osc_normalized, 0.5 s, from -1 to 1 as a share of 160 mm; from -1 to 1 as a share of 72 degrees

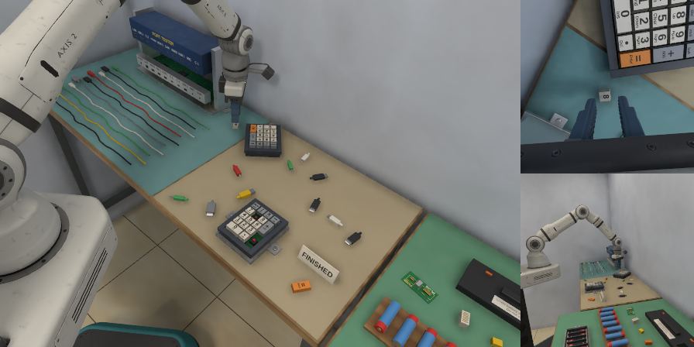R 609 -288 867, -1 1 -100, -100 -1 1, 28. Base. Camera -259 -408 1479, 72 3 -69, 9 -100 4

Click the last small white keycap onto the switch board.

[0.013, 0.005, -0.050, -0.001, -0.004, 0.005, 0.49, 0.000, 0.000, 0.000]
